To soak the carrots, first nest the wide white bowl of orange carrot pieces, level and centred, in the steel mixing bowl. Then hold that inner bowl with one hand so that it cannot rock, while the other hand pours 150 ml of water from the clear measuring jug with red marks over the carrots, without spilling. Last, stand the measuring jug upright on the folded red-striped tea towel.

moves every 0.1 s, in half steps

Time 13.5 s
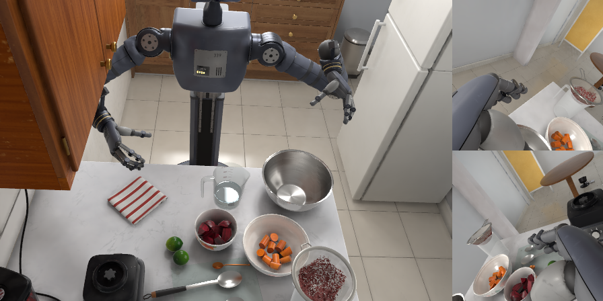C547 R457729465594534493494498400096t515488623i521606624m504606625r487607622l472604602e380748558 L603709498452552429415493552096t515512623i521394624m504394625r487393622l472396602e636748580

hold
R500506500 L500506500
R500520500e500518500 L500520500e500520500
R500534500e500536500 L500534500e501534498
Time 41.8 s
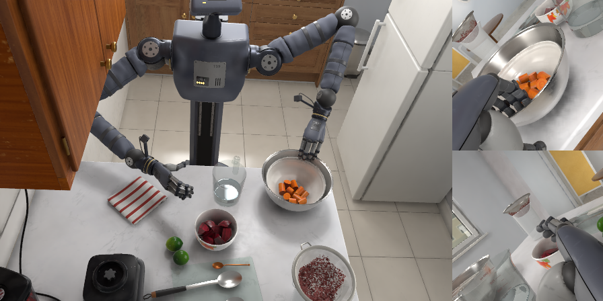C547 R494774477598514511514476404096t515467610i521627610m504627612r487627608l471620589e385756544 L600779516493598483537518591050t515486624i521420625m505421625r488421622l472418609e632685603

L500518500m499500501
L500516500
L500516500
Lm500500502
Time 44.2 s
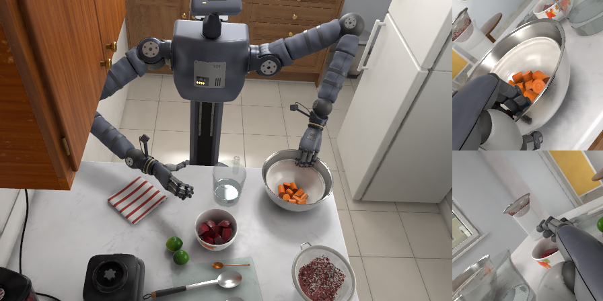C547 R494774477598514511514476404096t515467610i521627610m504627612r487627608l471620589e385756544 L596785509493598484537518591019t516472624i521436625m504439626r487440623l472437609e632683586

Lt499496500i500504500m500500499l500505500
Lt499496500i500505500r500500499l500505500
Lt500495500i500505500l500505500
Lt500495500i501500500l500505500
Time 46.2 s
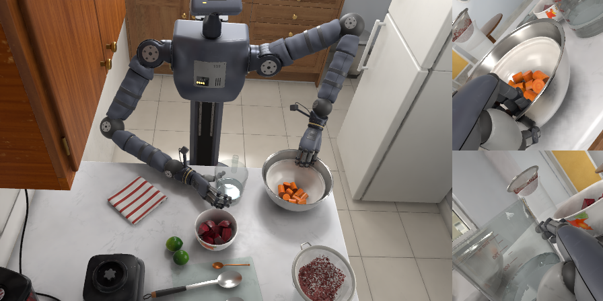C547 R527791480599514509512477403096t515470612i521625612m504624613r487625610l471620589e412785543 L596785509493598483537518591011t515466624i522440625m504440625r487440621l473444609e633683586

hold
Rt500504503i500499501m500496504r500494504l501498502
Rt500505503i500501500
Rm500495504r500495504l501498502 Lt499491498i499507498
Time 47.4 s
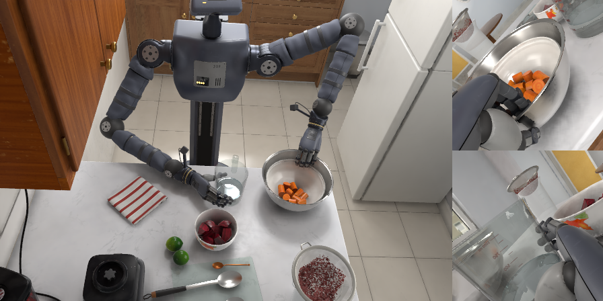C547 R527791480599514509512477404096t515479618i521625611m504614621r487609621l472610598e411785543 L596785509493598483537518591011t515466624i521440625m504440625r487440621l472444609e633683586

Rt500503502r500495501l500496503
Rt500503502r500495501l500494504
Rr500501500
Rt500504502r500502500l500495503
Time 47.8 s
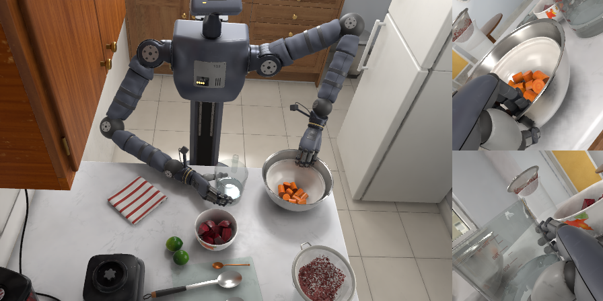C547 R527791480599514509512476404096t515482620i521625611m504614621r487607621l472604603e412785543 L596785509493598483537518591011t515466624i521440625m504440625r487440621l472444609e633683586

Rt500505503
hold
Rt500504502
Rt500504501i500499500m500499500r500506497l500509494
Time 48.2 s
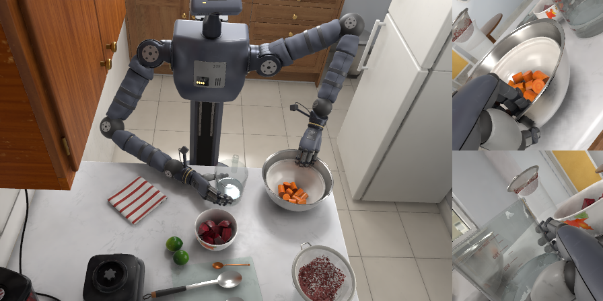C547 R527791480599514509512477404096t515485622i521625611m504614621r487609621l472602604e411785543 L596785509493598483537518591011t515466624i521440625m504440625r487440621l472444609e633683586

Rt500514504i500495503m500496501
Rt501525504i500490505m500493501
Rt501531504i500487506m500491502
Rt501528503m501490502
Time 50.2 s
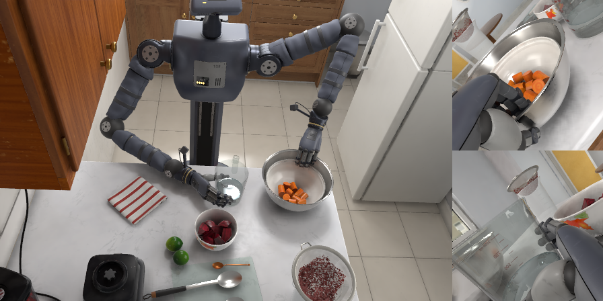C547 R527791480599513509512477403096t514492624i521622612m503613621r487611618l472611598e412785543 L596785509493598483537518591011t515466624i521440625m504440625r487440621l472444609e633683586

R502492501
R502486501
R499480502
R497474501
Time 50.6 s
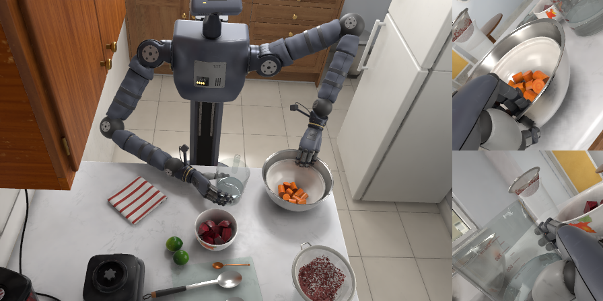C547 R527788480599514509512477403096t511492623i521622613m503613621r487611618l472611598e411785543 L596785509493598483537518591011t515466624i521440625m504440625r487440621l473444609e633683587

R498464499t505525504i500490505r500499501
R500450500
R500444500
R499450502t506525504r500501499
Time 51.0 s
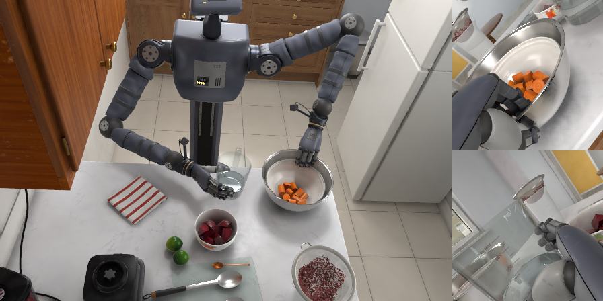C547 R527778480599514509512477403096t512492623i521621613m503613621r487611619l472611598e411784543 L596785509493598483537518591011t515466624i521440625m504440625r487440621l473444609e633683587

R497468501
hold
Ri499491505m501488503r500499501
hold
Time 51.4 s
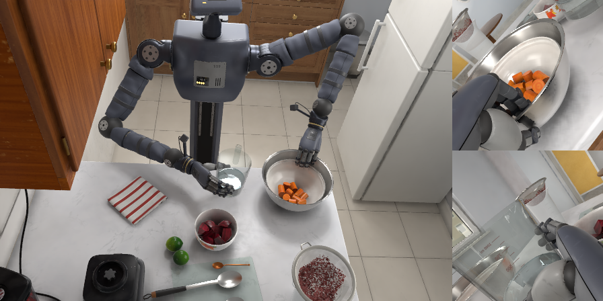C547 R527776480599514509512477403096t513492623i520622613m503613621r487611618l472611598e410783542 L596785509493598483537518591011t515466624i521440625m504440625r487440621l473444609e633683587

R500494500
R500476500t505525503i500490504r500501499
R500452500r500503499e505502498
R501434503e507500495
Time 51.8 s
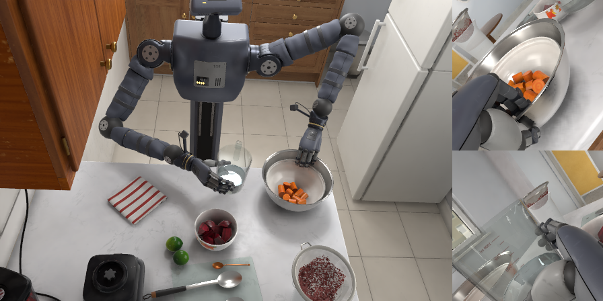C547 R527769480599514509512477403096t514492623i520621613m502612622r487613618l472611598e411783542 L596785509493598483537518591011t515466624i521440625m504440625r487440621l473444609e633683587

R503428504500498500500i500491504r500499501e507492486 Le498498499
R512426511503492499500r500499500e502478470 Le498498499
R522432523507486499500 Le498498499
R531454532509478500500 Le500498500
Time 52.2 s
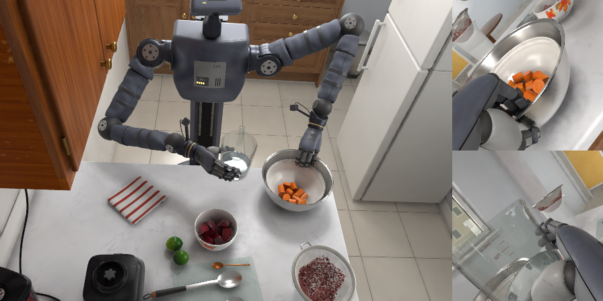C547 R531754484598513517519480404096t514492623i520621613m502612622r487612618l472611598e412779536 L596785509493598483537518591011t515466624i521440625m504440625r487440621l473444609e633683586

R538476535510474498500
R540488536510474498500t503526504i500492504m502489502r500498501
R539492538510474498500
R535494533509476500500
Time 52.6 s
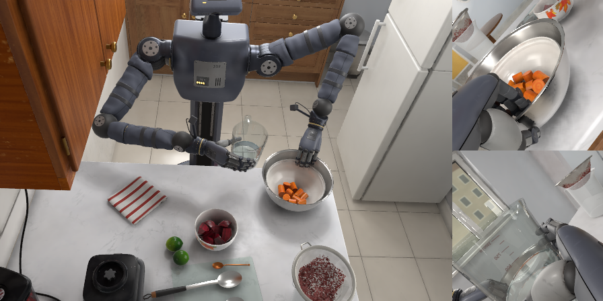C547 R540752493592510537539487409096t514492623i520621613m503612622r487611619l472611598e411765524 L596785509493598483537518591011t515466624i521440625m504440625r487440621l473444609e633683587

R531494527509480500500t503525503r500502499
R529494526509482500500
R530494529509480500500
R536492534511476501500m501488502r500499500
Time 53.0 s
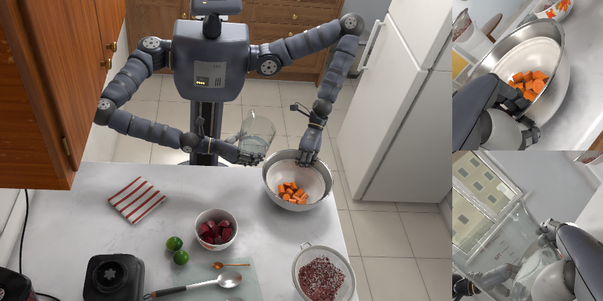C547 R546751500585507552552494415096t513492623i520622613m503613622r487613618l472611598e416736512 L596785509493598483537518591011t515466624i521440625m504440625r487440621l473444609e633683586

R542492537513474502500
R542492537513474502500 Lm501502500l501501499
R539494533516478504500
R539494529521484506500
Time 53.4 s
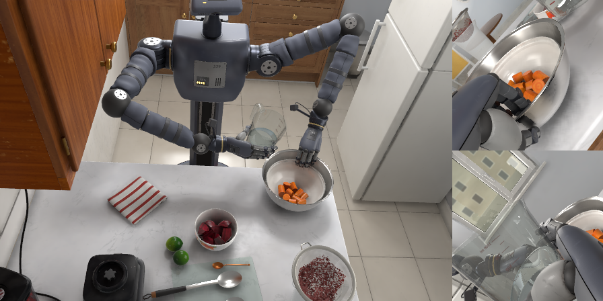C547 R555750508575501567567505425096t513492623i520622613m502613622r487611618l472611598e430720506 L596785509493598483537518591011t515466624i521440625m504440625r487440621l473444609e633683586

R536494523525490508500
R530496515527494509500
R526496511526498511500
R524498510525500513500
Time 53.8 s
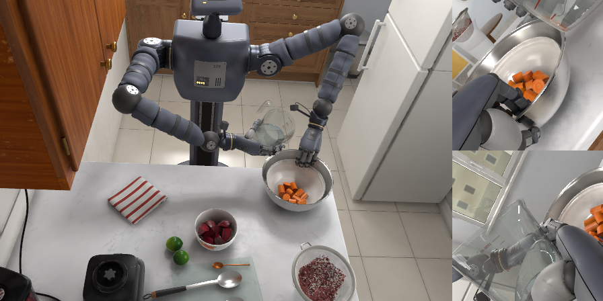C547 R562749511572494569568524431096t513492623i520622613m502613622r487611618l472611598e439715505 L596785509493598483537518591011t515466624i521440625m504440625r487440621l473444609e633683587

R524496510525500513500
R523496507526500511500 Lt500491497m500502499l499500500
R522498505526502511500
R519498503525502513500
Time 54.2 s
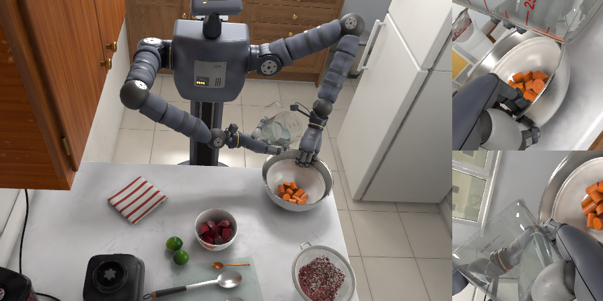C547 R567749512573487567565544437096t513492623i520622612m502613622r487611618l472611598e446710505 L596785509493598483537518591011t515466624i521440625m504440625r487440621l473444609e633683587

R513496496523500512500
R509496491522500509500
R507496490519500507500e516484504
R505498491514500507500e510490503 Le498498499
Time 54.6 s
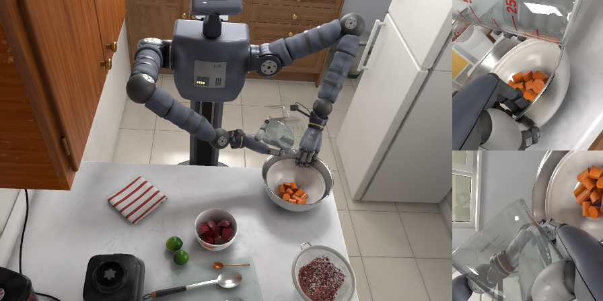C547 R569749510574482564561557445096t513493623i520622612m502613622r487611618l472611598e451704506 L596785509493598483537518591011t515466624i521440625m504440625r487440621l473444609e633683586

hold
hold
R499496502
Rm502486502
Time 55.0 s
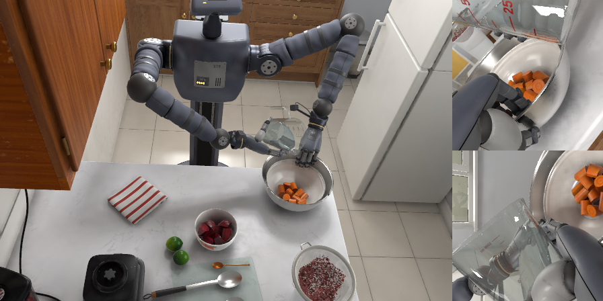C547 R569749510575482564560559446096t513493623i520622612m502613622r487611618l472611598e452703507 L596785509493598483537518591011t515466624i521441625m504440625r487440621l473444609e633683587

hold
hold
hold
hold
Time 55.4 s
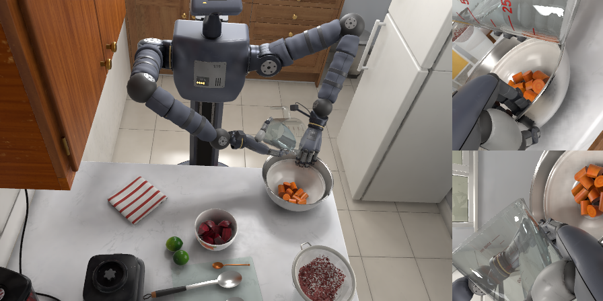C547 R569749510575482564560559446096t514493623i520622612m503613622r487611618l472611598e452703507 L596785509493598483537518591011t515466624i521441625m504440625r487440621l473444609e633683587

hold
hold
hold
hold
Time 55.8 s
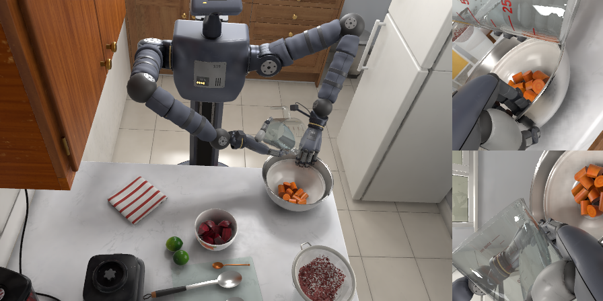C547 R569749510575482564561559446096t514493623i520622612m503613622r487611618l472611598e452703507 L596785509493598483536518591011t515466624i521441625m504440625r487440621l473444609e633683587

hold
hold
hold
hold
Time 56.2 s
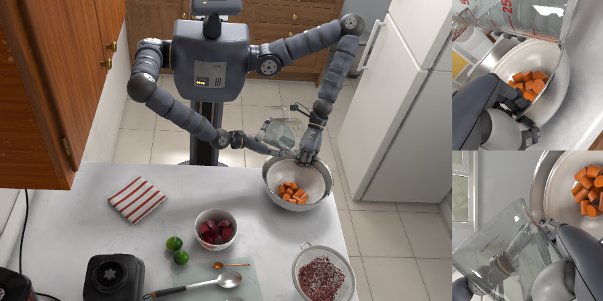C547 R569749510575482564561559446096t514493623i520622612m503613622r487611618l472611598e452703507 L596785509493598483536518591011t515466624i521441625m504440625r487440621l473444609e633683587

hold
hold
hold
hold
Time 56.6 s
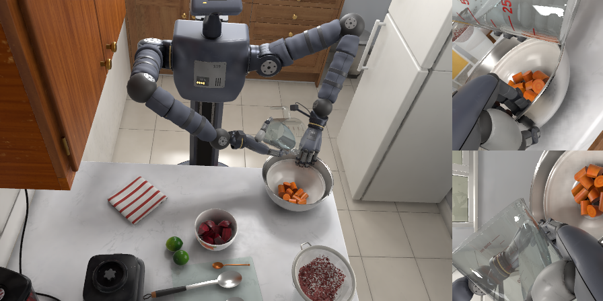C547 R569749510575482564561559446096t514493623i520622612m503613622r487611618l472611598e452703507 L596785509493598483536518591011t515466624i521441625m504440625r487440621l473444609e633683587

hold
hold
hold
hold
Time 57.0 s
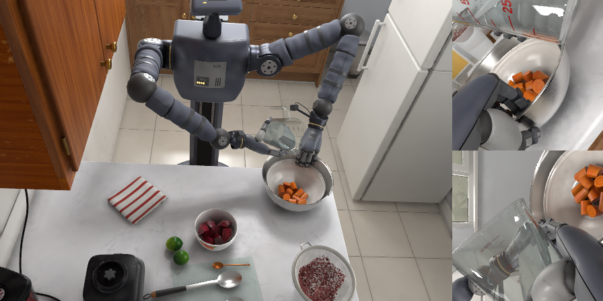C547 R569749510575482564561559446096t514493623i520622612m503613622r487611618l472611598e452703507 L596785509493598483536518591011t515466624i521441625m504440625r487440621l473444609e633683587

hold
hold
hold
hold
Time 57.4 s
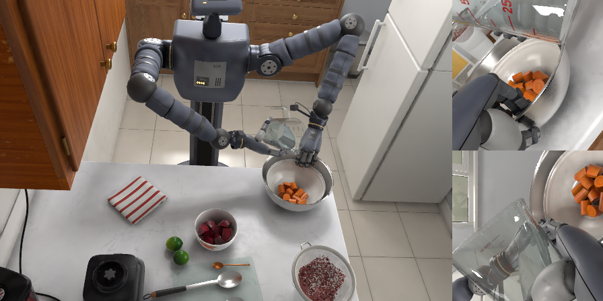C547 R569749510575482564561559446096t514493623i520622612m503613622r487611618l472611598e452703507 L596785509493598483536518591011t515466624i521441625m504440625r487440621l473444609e633683587

hold
hold
hold
Rt503523503i501491504m501485503
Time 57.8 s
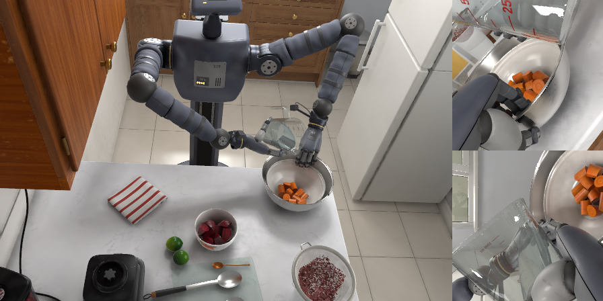C547 R569749510575482564561559446096t514493623i520622612m503613622r487611618l472611598e452703507 L596785509493598483536518591011t515466624i521441625m504440625r487440621l473444609e633683587

hold
hold
hold
hold
